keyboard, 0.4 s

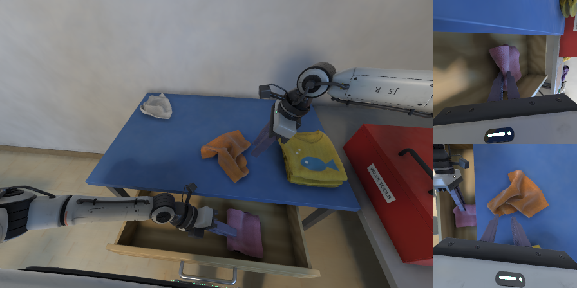R 132 416 349, -30 95 8, 27 0 96, 35. L 49 617 144, 74 67 -7, 67 -74 -7, 11. Base. Head 6 49. Camera 1318, 0 75 66, 100 0 0

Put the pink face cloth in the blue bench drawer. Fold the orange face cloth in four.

L> d15 f8 s2 x4
